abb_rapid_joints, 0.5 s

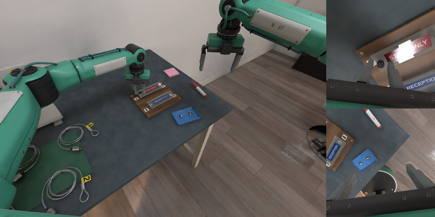R joints 99 30 -88 80 -83 98 -129, 674 -162 1049, 0 0 -100, 0 -100 0, 110. L joints 83 24 -92 64 86 -84 -137, 740 173 850, -1 0 -100, 4 -100 0, 30. Torso joints 589. Camera 137 6 1379, 68 5 -73, 8 -100 0
T_ROB_R: MoveAbsJ [99.5,30.0,-88.1,80.1,-83.2,97.9,-129.3], vmax, fine, tool0;
T_ROB_R: g_MoveTo 110.0;
T_ROB_L: MoveAbsJ [83.4,23.9,-91.6,63.6,86.3,-83.7,-137.5], vmax, fine, tool0;
T_ROB_L: g_MoveTo 30.4;
Set_torso [588.5];

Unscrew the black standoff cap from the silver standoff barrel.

T_ROB_R: MoveAbsJ [99.3,30.1,-88.2,80.2,-83.3,97.7,-129.2], vmax, fine, tool0;
T_ROB_L: MoveAbsJ [83.3,23.8,-91.7,63.4,86.2,-83.6,-166.9], vmax, fine, tool0;
T_ROB_L: g_MoveTo 0.4;
Set_torso [590.5];
